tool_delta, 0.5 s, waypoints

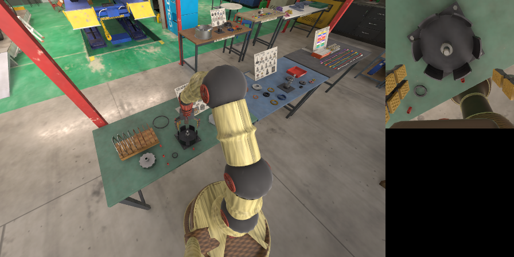R -33 755 555, 1 100 0, 100 -1 4, 132. Base. Camera 927, 0 81 59, 100 0 0

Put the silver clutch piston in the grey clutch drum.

R590613512501500509460 B500500500
